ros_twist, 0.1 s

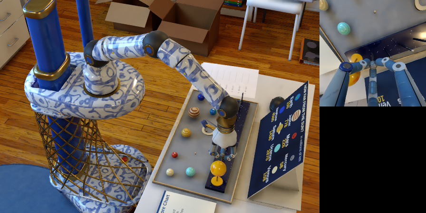R 647 -189 106, 0 1 -100, 79 62 1, 14, tips 0 -15 146, 14 8 146, -12 7 146. Camera 782 -1259 1378, -24 68 -69, 95 31 -3

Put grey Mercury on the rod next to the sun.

twist: {linear: {x: -0.001, y: 0.003, z: -0.021}, angular: {x: 0.00, y: 0.00, z: 0.00}}
gripper: {position: 0.000}
thumb: {thumb_x: 0.000, thumb_y: 0.000, thumb_z: 0.000}
index: {index_x: 0.000, index_y: 0.000, index_z: 0.000}
middle: {middle_x: 0.000, middle_y: 0.000, middle_z: 0.000}
